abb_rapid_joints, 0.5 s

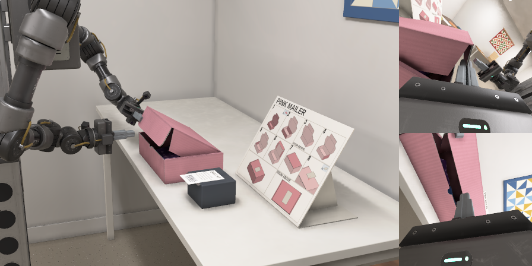R joints -27 3 -57 100 46 19 -99, 302 -12 916, 99 15 -3, 3 0 100, 0. L joints 42 47 -104 90 16 47 -106, 375 130 923, 3 -100 0, -86 -2 51, 2. Torso joints 870. Base. Camera -32 -1623 1412, 33 90 -29, 94 -34 1
T_ROB_R: MoveAbsJ [-27.0,3.1,-57.1,99.7,46.0,18.7,-98.6], vmax, fine, tool0;
T_ROB_R: g_MoveTo 0.0;
T_ROB_L: MoveAbsJ [41.6,47.5,-104.3,89.9,16.3,46.7,-106.0], vmax, fine, tool0;
T_ROB_L: g_MoveTo 2.2;
Set_torso [869.7];
Set_base [0.0,0.0,0.0];

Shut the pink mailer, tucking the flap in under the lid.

T_ROB_L: MoveAbsJ [40.8,48.5,-103.1,92.1,14.6,45.2,-99.8], vmax, fine, tool0;
T_ROB_L: g_MoveTo 3.0;
